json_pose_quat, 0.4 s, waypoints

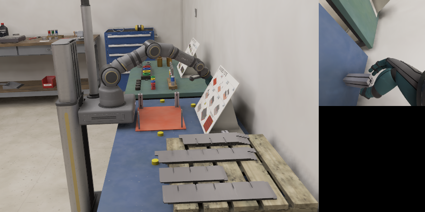R 657 248 869, 37 -20 -91, 47 88 0, 46, tips 12 10 105, 20 68 106, 5 68 106. Base. Camera 284 -1711 1444, 2 95 -32, 100 -3 -3
{"arm": {"position": [0.657, 0.248, 0.869], "rotation": [0.208, 0.237, 0.947, -0.054], "gripper": 0.046, "thumb": [0.012, 0.010, 0.105], "index": [0.020, 0.068, 0.106], "middle": [0.005, 0.068, 0.106]}, "base": [0.000, 0.000, 0.000]}

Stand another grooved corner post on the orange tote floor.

{"arm": {"position": [0.663, 0.245, 0.851], "rotation": [0.209, 0.237, 0.947, -0.053], "middle": [0.005, 0.069, 0.106]}}
